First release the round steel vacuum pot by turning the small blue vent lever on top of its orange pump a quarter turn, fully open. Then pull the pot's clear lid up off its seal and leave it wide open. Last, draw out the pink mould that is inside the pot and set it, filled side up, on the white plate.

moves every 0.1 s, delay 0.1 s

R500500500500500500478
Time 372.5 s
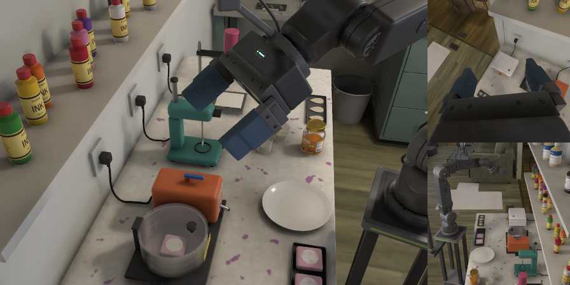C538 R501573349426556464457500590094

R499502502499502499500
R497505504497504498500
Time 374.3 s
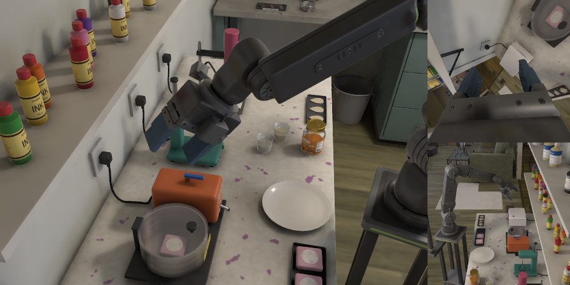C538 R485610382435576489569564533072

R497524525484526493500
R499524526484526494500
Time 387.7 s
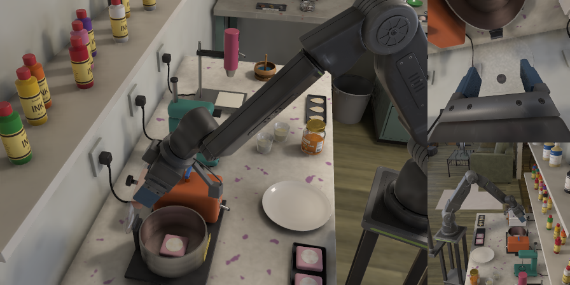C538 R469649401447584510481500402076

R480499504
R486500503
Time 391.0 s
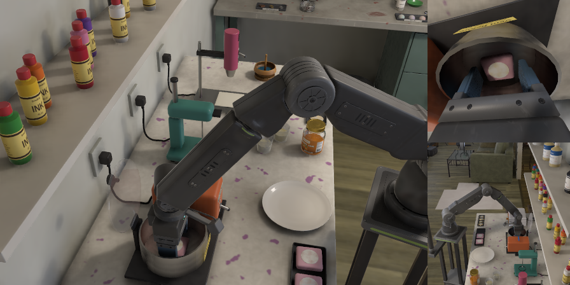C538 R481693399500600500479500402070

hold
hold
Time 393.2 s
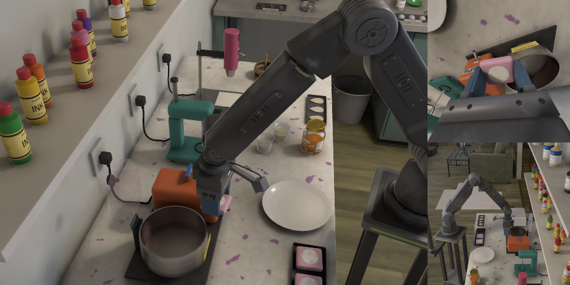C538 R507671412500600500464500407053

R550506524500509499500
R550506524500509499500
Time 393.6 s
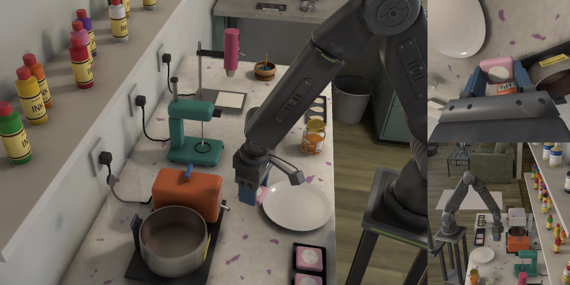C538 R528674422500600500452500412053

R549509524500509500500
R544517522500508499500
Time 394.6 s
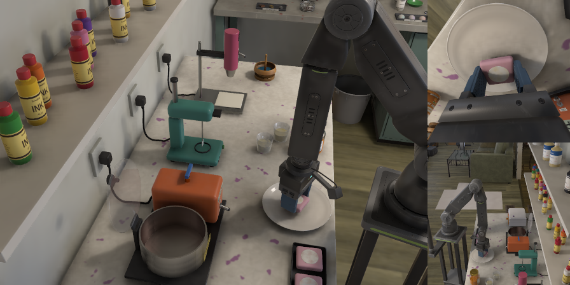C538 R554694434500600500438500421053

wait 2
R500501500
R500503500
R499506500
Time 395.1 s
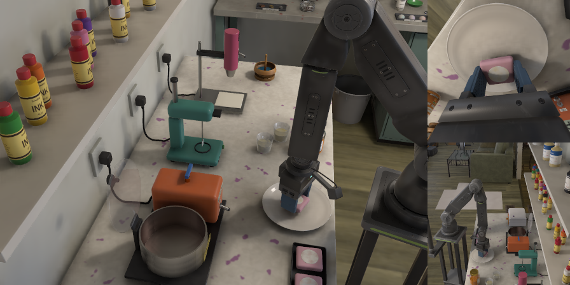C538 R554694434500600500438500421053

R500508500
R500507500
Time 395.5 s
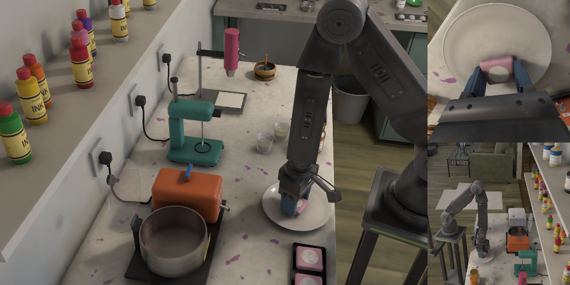C538 R554697434500600500438500421053

hold
R500500500500500500524
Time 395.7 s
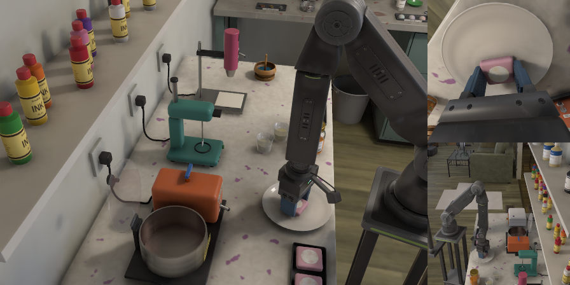C538 R554698434500600500438500421053

R500499500
R500498500
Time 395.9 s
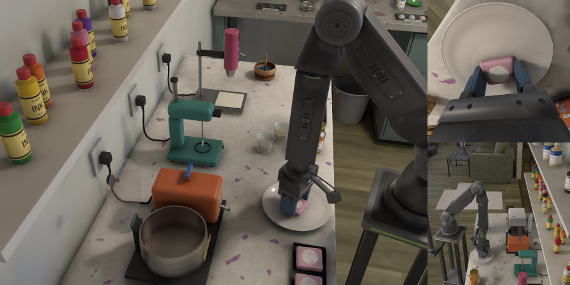C538 R554698434500600500438500421053

R500497500
R500494501
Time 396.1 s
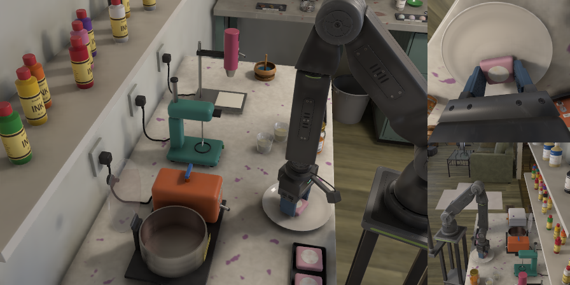C538 R554697434500600500438500421059

R499488501
R497476502
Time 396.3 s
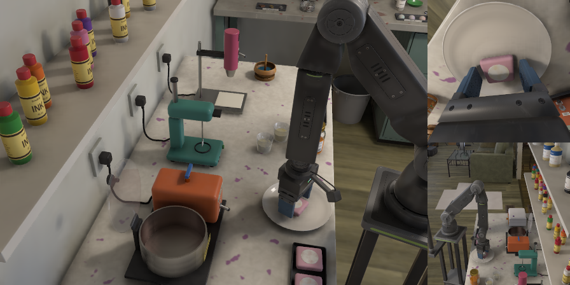C538 R554696434500600500438500421077

R495465503
R494460503
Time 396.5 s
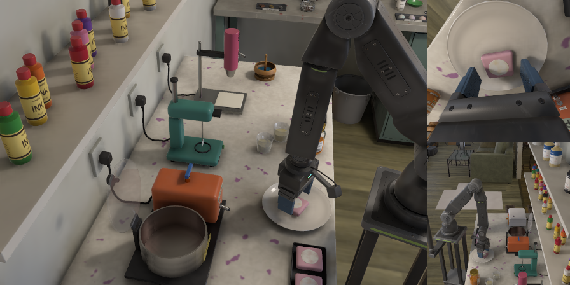C538 R553692435500600500438500421077

R495462503
R496471502
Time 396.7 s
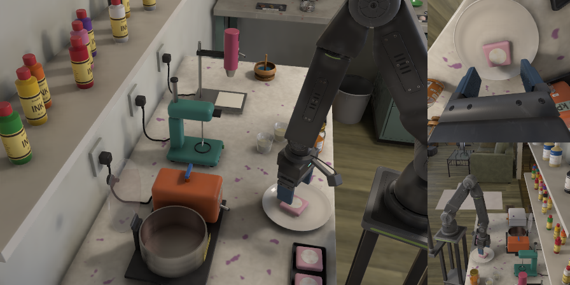C538 R552683435500600500438500421077

R498481502
R499491501
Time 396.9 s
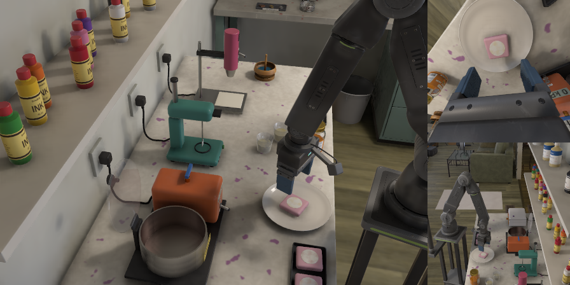C538 R551677436500600500438500421077

hold
hold
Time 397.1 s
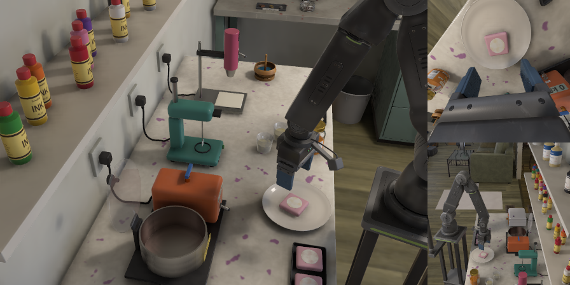C538 R551674436500600500438500421077

hold
hold
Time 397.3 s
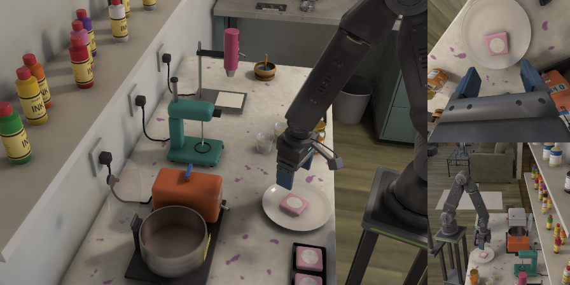C538 R551674436500600500438500421077

hold
hold
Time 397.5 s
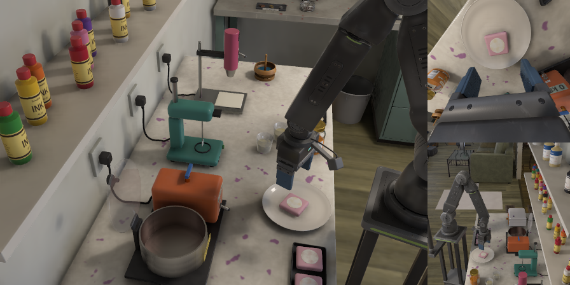C538 R551674436500600500438500421077

hold
hold
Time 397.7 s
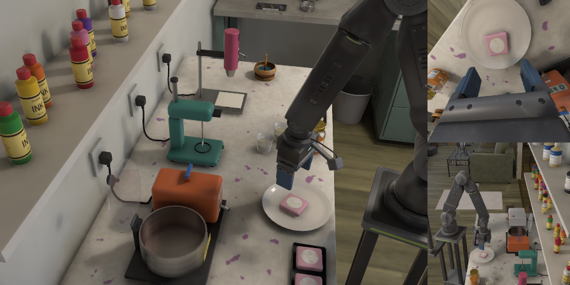C538 R551674436500600500438500421077

hold
hold
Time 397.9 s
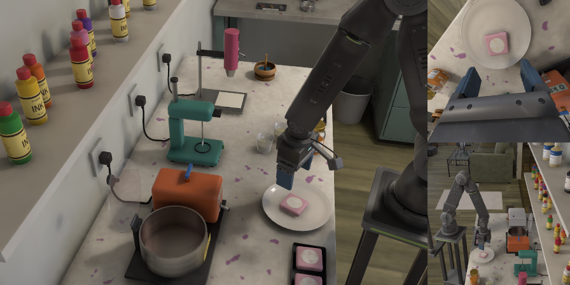C538 R551674436500600500438500421077

done
